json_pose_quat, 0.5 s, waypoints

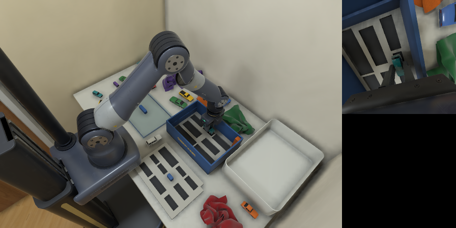R 519 -158 852, -1 0 -100, 100 0 -1, 24. Base. Camera 25 -468 1690, 38 47 -80, 78 -63 -1
{"arm": {"position": [0.519, -0.158, 0.852], "rotation": [0.004, -0.709, -0.706, 0.003], "gripper": 0.024}, "base": [0.000, 0.000, 0.000]}

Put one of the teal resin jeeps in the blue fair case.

{"arm": {"position": [0.519, -0.158, 0.843], "rotation": [0.002, -0.708, -0.706, 0.003], "gripper": 0.000}}
